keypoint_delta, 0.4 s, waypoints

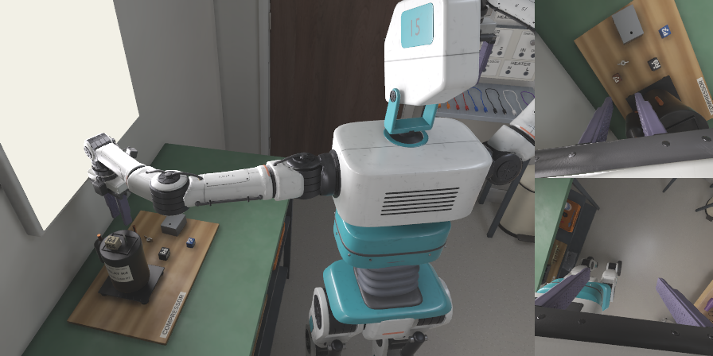R 510 555 1088, 0 100 0, 99 0 10, 128. L -444 913 916, 0 100 0, 82 0 -57, 44. Base. Camera 1090, 0 64 77, 100 0 0

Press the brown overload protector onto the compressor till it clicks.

R500500500 L496564523454501467546501530 B500500500
